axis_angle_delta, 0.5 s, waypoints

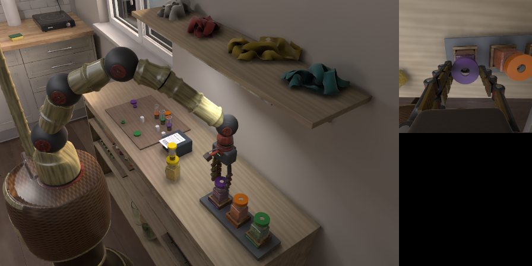R 547 -412 152, 0 1 -100, 0 -100 -1, 56. Base. Camera -130 -1107 1112, 50 63 -60, 79 -61 2

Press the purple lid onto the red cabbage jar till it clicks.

position: -0.2 0.1 -1.1; gripper: 4.0
base: 0.0 0.0 0.0
